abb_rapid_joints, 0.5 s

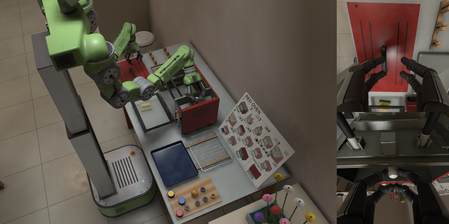R joints -22 9 42 52 79 150 128, 532 -171 243, 1 -63 -78, 100 0 0, 17, tips 18 -15 147, 18 17 147, -18 8 143, -18 -6 143. L joints 41 -11 24 92 131 133 -90, 344 424 120, 0 0 -100, 100 0 0, 34, tips 19 25 147, 18 -25 147, -18 -25 146, -18 25 147. Torso joints 832. Base. Camera 30 -1133 1442, 21 60 -77, 93 -37 -5
T_ROB_R: MoveAbsJ [-22.3,9.0,41.9,51.9,78.6,149.9,127.6], vmax, fine, tool0;
T_ROB_R: g_MoveTo 16.8;
T_ROB_R: Set_thumb [18.4,-15.5,146.6];
T_ROB_R: Set_index [18.4,17.4,146.9];
T_ROB_R: Set_middle [-18.4,7.8,143.3];
T_ROB_R: Set_ring [-18.4,-5.5,143.1];
T_ROB_L: MoveAbsJ [40.9,-10.6,23.6,91.8,131.5,132.6,-89.6], vmax, fine, tool0;
T_ROB_L: g_MoveTo 33.8;
T_ROB_L: Set_thumb [18.7,24.8,146.8];
T_ROB_L: Set_index [18.4,-24.9,146.7];
T_ROB_L: Set_middle [-18.4,-24.6,146.3];
T_ROB_L: Set_ring [-18.4,24.7,146.7];
Set_torso [832.2];
Set_base [0.0,0.0,0.0];

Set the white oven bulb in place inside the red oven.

T_ROB_R: MoveAbsJ [-22.3,9.7,39.6,52.6,80.1,148.3,129.5], vmax, fine, tool0;
T_ROB_R: g_MoveTo 2.1;
T_ROB_R: Set_thumb [18.4,-5.5,142.6];
T_ROB_R: Set_index [18.4,3.3,141.9];
T_ROB_R: Set_middle [-18.4,4.9,142.1];
T_ROB_R: Set_ring [-18.4,-3.4,142.1];
T_ROB_L: g_MoveTo 33.9;
T_ROB_L: Set_index [18.4,-24.7,146.7];
T_ROB_L: Set_middle [-18.4,-23.8,146.3];
Set_base [0.2,0.0,0.0];
